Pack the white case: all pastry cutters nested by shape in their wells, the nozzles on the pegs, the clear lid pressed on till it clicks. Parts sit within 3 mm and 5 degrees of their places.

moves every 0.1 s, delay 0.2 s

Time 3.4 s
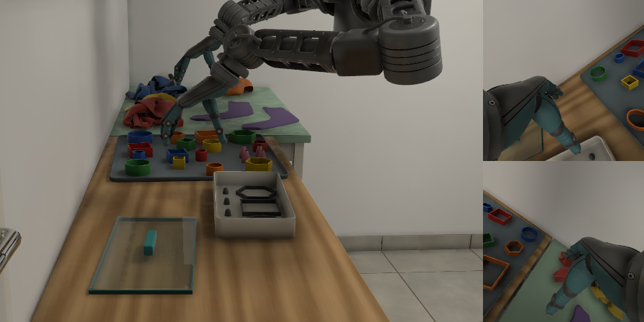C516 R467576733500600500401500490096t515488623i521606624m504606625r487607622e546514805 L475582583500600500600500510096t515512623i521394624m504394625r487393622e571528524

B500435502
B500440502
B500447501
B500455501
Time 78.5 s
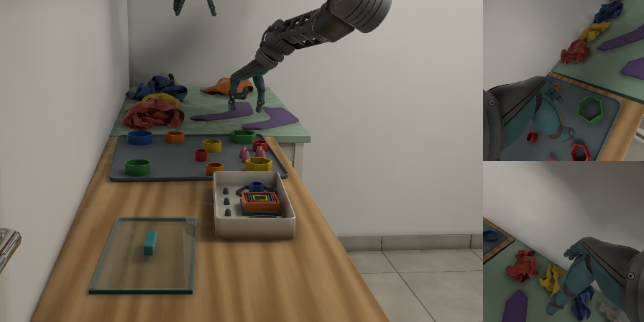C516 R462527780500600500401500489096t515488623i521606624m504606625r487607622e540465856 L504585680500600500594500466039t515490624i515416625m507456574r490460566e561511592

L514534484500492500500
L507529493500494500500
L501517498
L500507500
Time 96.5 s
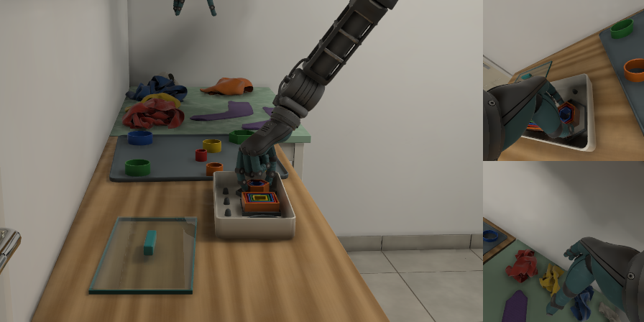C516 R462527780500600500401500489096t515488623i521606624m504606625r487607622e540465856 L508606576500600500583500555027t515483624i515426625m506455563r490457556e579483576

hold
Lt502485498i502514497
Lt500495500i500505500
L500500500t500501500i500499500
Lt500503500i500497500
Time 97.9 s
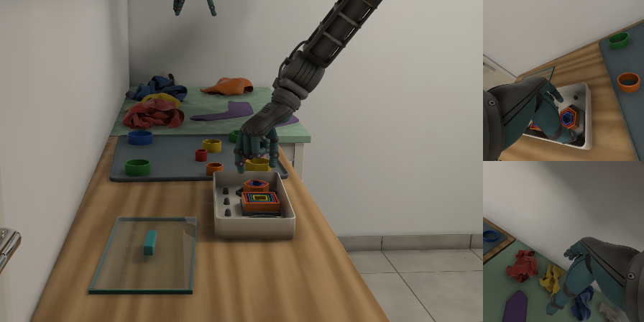C516 R462527779500600500401500489096t515488623i521606624m504606625r487607622e540465856 L508595582500600500582500557044t515494624i515413626m506457573r490459564e579475574

L504501558500496500500
L503503557500496500500
L505507554500496499500
L504513540500496500500
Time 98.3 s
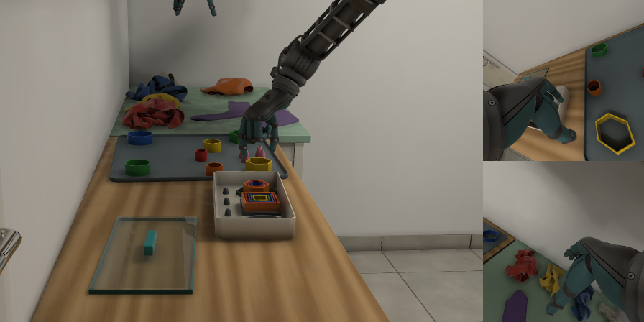C516 R462527780500600500401500489096t515488623i521606624m504606625r487607622e540465856 L509593604499600500578501563045t515494624i515413626m506456574r490460566e578482576

L502518524500497500500
L501514509
hold
hold
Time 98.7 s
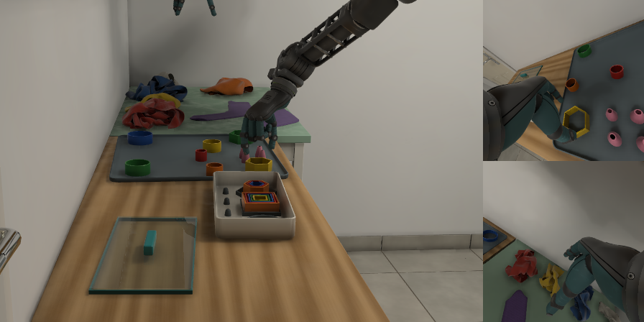C516 R462527780500600500401500489096t515488623i521606624m504606625r487607622e540465856 L510599622500600500574500567044t515494624i515413626m506456574r490460566e578498583

hold
L501504500500499500500t500501500i500499500
L501508499
L501511499500499500500
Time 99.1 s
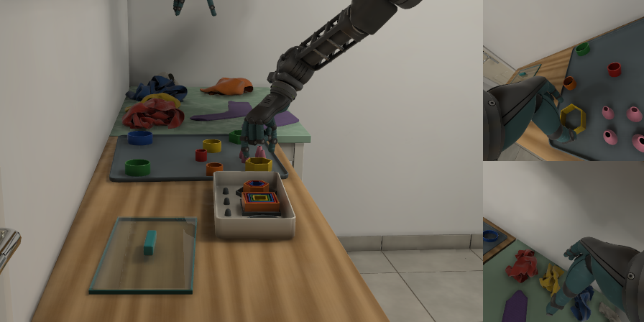C516 R462527780500600500401500489096t515488623i521606624m504606625r487607622e540465856 L510599622500600500574500567045t515494624i515413626m506456574r490460566e578499583

L500511500i500499500
L500510501
L500508500
L500505500
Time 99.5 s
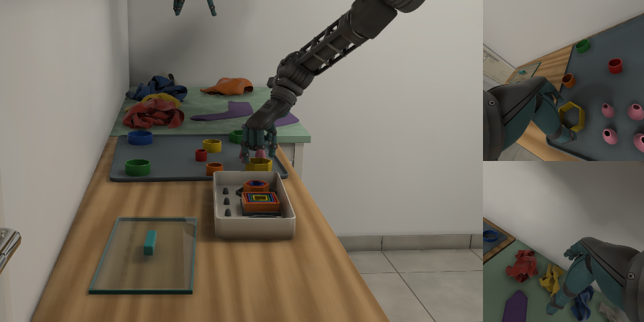C516 R462527780500600500401500489096t515488623i521606624m504606625r487607622e540465856 L511604622500600500573500568046t515495624i515412626m506456574r490460566e579501585

hold
hold
hold
Lt500495500i500504500
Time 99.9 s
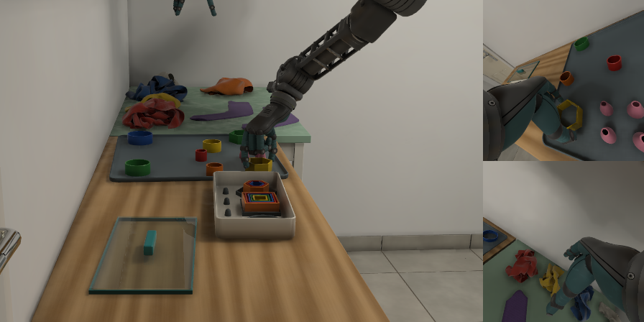C516 R462527780500600500401500489096t515488623i521606624m504606625r487607622e540465856 L511605622500600500573500568046t515495624i515412626m506456574r490460566e579502585

hold
Li500504500
Lt500496500i500504500
Lt500496500i500504500
Li500504500
Lt500501500i500501500
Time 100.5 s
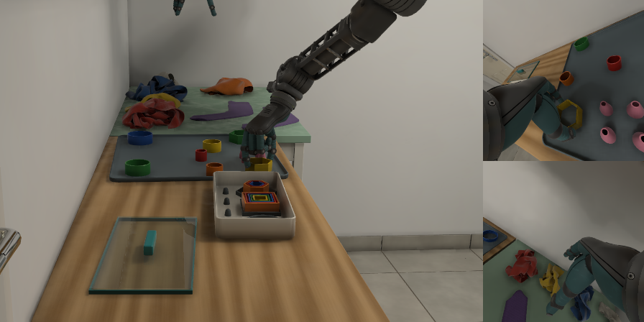C516 R462527780500600500401500489096t515488623i521606624m504606625r487607622e540465856 L511605622500600500573500568037t515489624i515417626m506456574r490460566e579502585

Lt501494500i501507500m500500499r500500499
Lt501486499i501514499m500500497r500500497
Lt501481497i501518497
L500498500i501517497m500500497r500500497
L500488500t501480497i502520497m500500497r500500497
L500477497m500500497
L499470484500501500500m500500497r500500497
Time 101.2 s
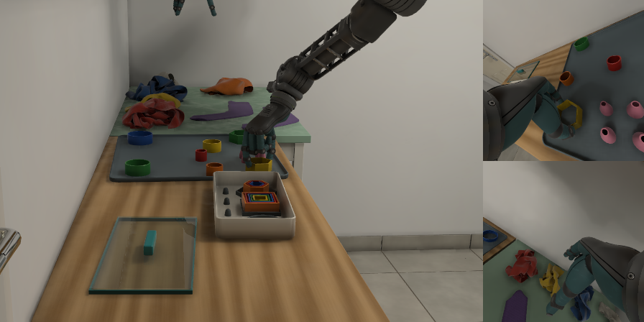C516 R462527780500600500401500489096t515488623i521606624m504606625r487607622e540465856 L511605622500600500573500568033t515487624i515420625m506456571r490460563e579502585

L497471470500503500500m500500497r500499497
L496481456500505500500
L495492448500506500500t501480497m500500497r500499498
L495499444500505500500
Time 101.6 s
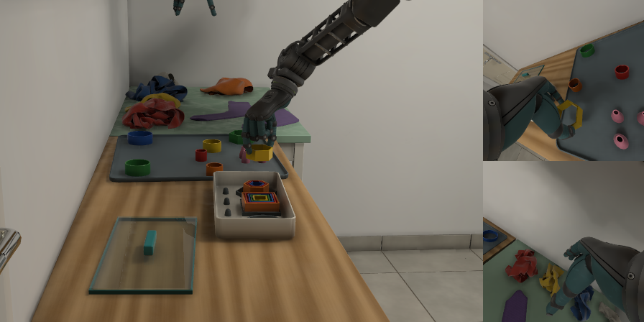C516 R462527780500600500401500489096t515488623i521606624m504606625r487607622e540465856 L510595616500600500574500567033t515487624i515421625m506456567r490459559e579492579

L495500443500505500500m500500497r500499498
L496501443501505500500
L496502446500505500500
L497505458500504500500m500499499r500499500
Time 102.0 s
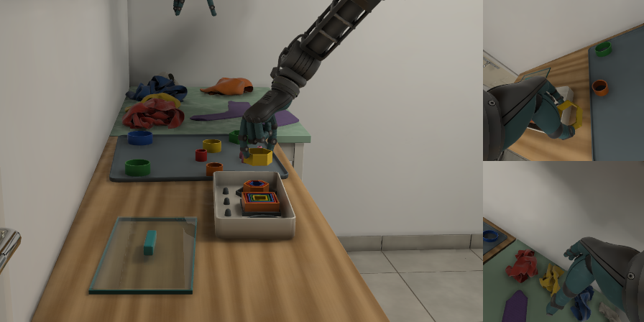C516 R462527780500600500401500489096t515488623i521606624m504606625r487607622e540465856 L509593594500600500579500561033t515487624i515421626m506456564r490458557e579477575

L498507474500503500500
L499506488
hold
L500500500
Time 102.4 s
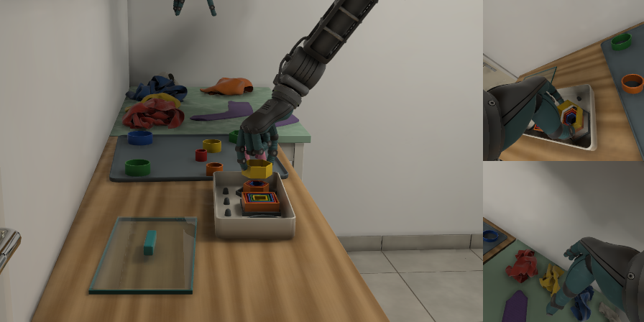C516 R462527780500600500401500489096t515488623i521606624m504606625r487607622e540465856 L508595576500600500583500556033t515487624i515421626m506455562r490457556e579473574

hold
hold
L500500500
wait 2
L500503500
L499507500
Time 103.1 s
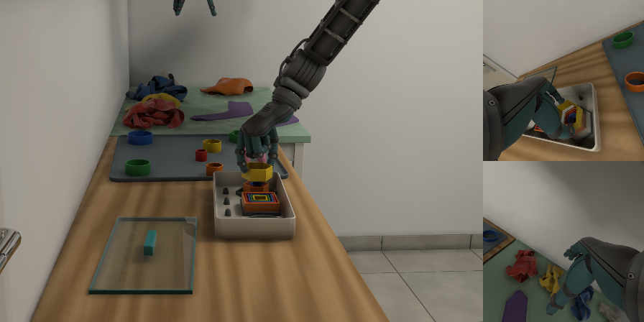C516 R462527780500600500401500489096t515488623i521606624m504606625r487607622e540465856 L508595576500600500583500556033t515487624i515421626m506455562r490457556e579473574

L500514500
L500519500
L501520501
L500516501
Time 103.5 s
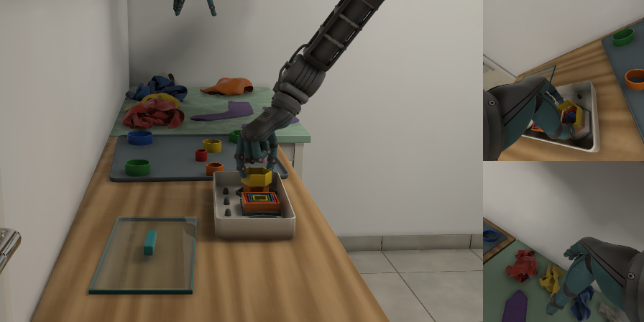C516 R462527780500600500401500489096t515488623i521606624m504606625r487607622e540465856 L508599576500600500583500556033t515487624i515421626m506455562r490457556e579476574

L500510500
L499506499
hold
L500501500
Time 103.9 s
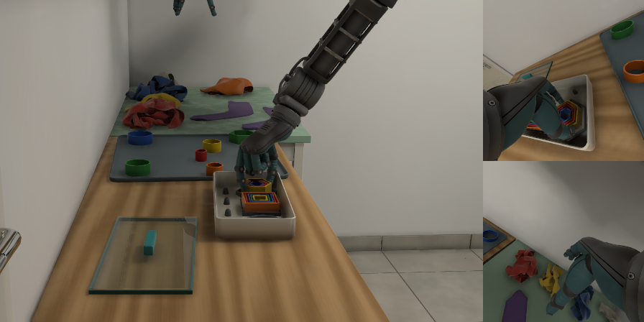C516 R462527780500600500401500489096t515488623i521606624m504606625r487607622e540465856 L508605576500600500583500556033t515487624i515421626m506455562r490457556e579483576

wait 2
Lt501490499i501510499
L500500500t500499500i500501500
Lt500502500i500498500
Lt500504500i500496500
L500499500t500506500i500494500m500501503r500501502
L500497500i500494500m500501507r500502506
L500487500t500503500i500497500m500502507r500503507
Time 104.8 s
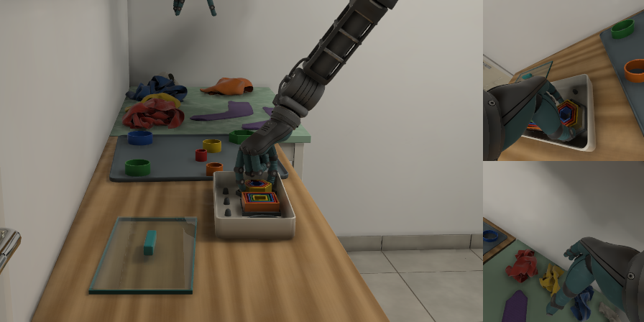C516 R462527780500600500401500489096t515488623i521606624m504606625r487607622e540465856 L508605576500600500583500556038t515490624i515418626m506455562r490457556e579483576

L500476503t500501500m500501507r500502506
L499471517500499500500t500499500m500500505r500501504
L498475536m500499504r500500503
L498485552500499500500
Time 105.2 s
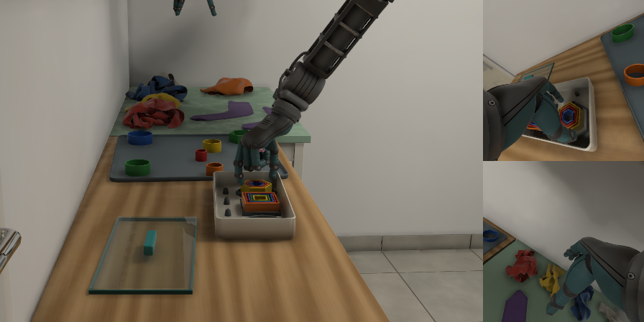C516 R462527780500600500401500489096t515488623i521606624m504606625r487607622e540465856 L508598577500600500583500556045t515495624i515413626m506457571r490460563e579476574

L497494557500499500500
L497499558500498500500e496526506
L497500558
L497500559500499500500
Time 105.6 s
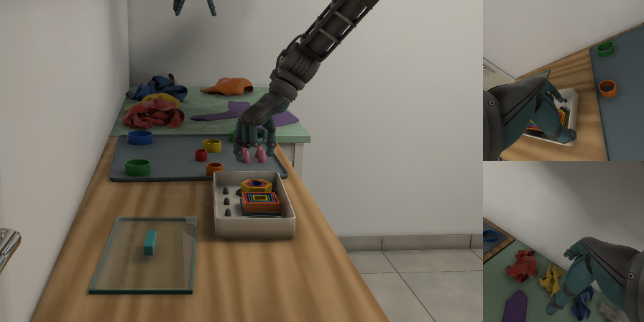C516 R462527780500600500401500489096t515488623i521606624m504606625r487607622e540465856 L507593594500600500582500557044t515494624i515413626m506456574r490460566e579478575

L499500559
L498500559500499500500
L497500558500499500500
L497500559500499500500
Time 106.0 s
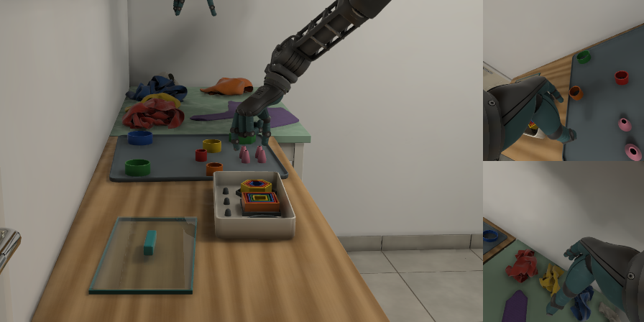C516 R462527780500600500401500489096t515488623i521606624m504606625r487607622e540465856 L505593618500600500581500559044t515494624i515413626m506456574r490460566e577491579

L498500559500499500500e490541528
L498500558
L497500558500499500500
L498500558500498500500
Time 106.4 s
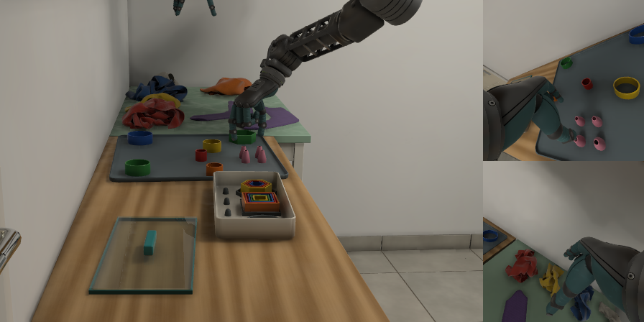C516 R462527780500600500401500489096t515488623i521606624m504606625r487607622e540465856 L503593644500600500580500560044t515494624i515413626m506456574r490460566e573513592

L498500558e487535542
L497499558e485531543
L497500558500499500500e485528546
L498503558e487525549
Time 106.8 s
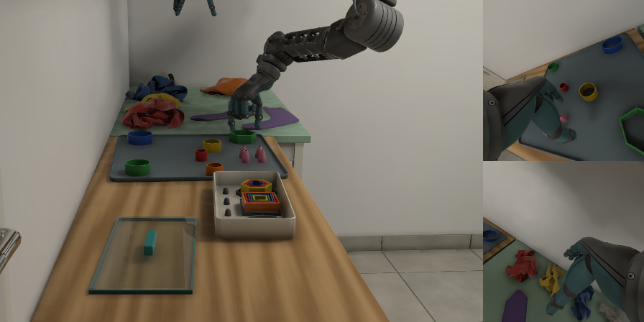C516 R462527780500600500401500489096t515488623i521606624m504606625r487607622e540465856 L502593665500600500579500562044t515494624i515413626m506456574r490460566e570524605

L498507555500499500500e488520548
L499515540500499500500
L499519523
L500515508
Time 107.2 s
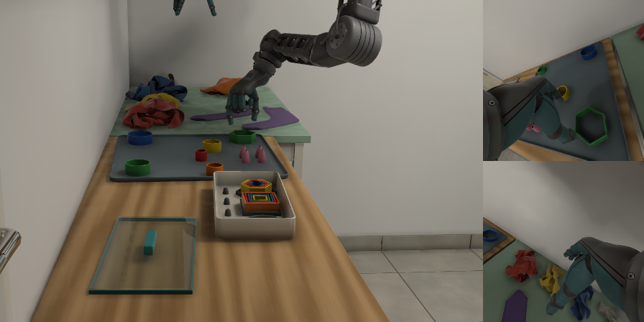C516 R462527780500600500401500489096t515488623i521606624m504606625r487607622e540465856 L500594688501600500578500563044t515494624i515413626m506456574r490460566e563535624

hold
hold
hold
L502504499500499500500t500507500i500494500
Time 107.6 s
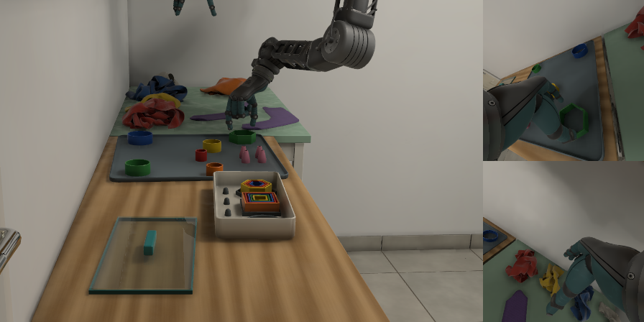C516 R462527780500600500401500489096t515488623i521606624m504606625r487607622e540465856 L500600694501600500577500563044t515494624i515413626m506456574r490460566e562537631

L503507500500498500500
L502506501
L501503501t500502500
L500501500
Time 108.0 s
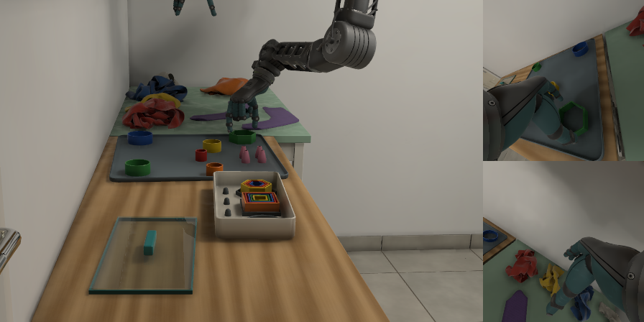C516 R462527780500600500401500489096t515488623i521606624m504606625r487607622e540465856 L501602694501600500576500565053t515500624i515407626m506456574r490460566e563537632

L500502500
L500505500
L500508500
L500510500
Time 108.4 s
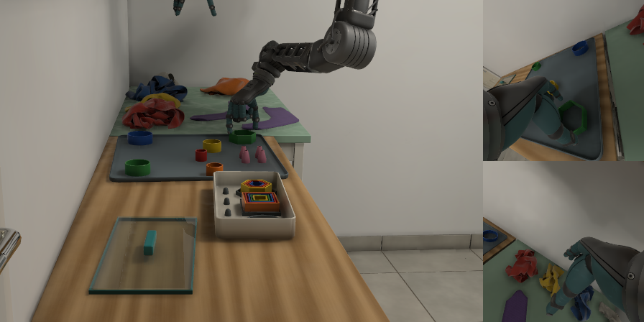C516 R462527780500600500401500489096t515488623i521606624m504606625r487607622e540465856 L501602694501600500576500565054t515500624i515407626m506456574r490460566e563537632

L500508500
L500505500
hold
hold
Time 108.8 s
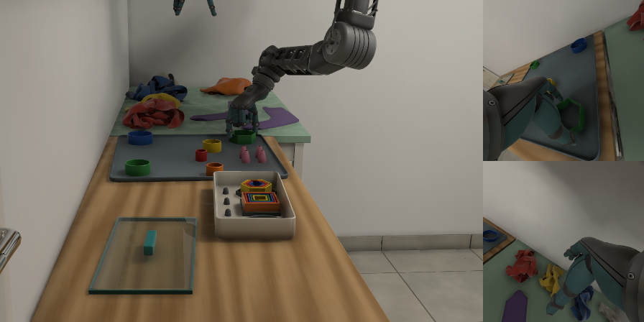C516 R462527780500600500401500489096t515488623i521606624m504606625r487607622e540465856 L501606694501600500576500565054t515500624i515407626m506456574r490460566e563537633

hold
Lt500495500i500504500
hold
Li500504500
Lt500496500i500504500
Lt500496500i500504500
Lt500496500i500504500
Lt500499500i500499500
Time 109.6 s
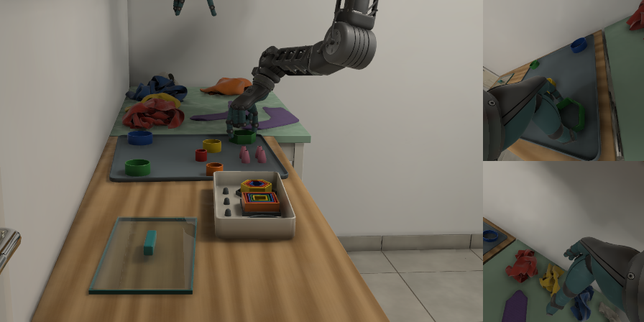C516 R462527780500600500401500489096t515488623i521606624m504606625r487607622e540465856 L501606694501600500576500565045t515495624i515412626m506456574r490460566e563537633

Lt500493500i500507500m500500499r500500499
Lt501486500i501514500m500500497r500500497
Lt501481499i501520499
L500493500i501518499m500500497r500500497
L500482500t501481498i501519498m500500497r500500497e498498495
L500472492t501481498m500500497e498496486
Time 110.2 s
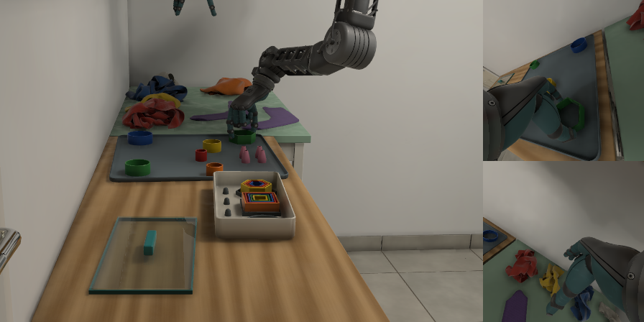C516 R462527780500600500401500489096t515488623i521606624m504606625r487607622e540465856 L501605694501600500576500565041t515492625i515416626m506456571r490460563e563537632

L500467478m500500497r500500497e501492474
L501473462500501500500m500500497r500499497e507487462
L502485450e511481454
L503497443500502500500m500500497r500499498e513476451
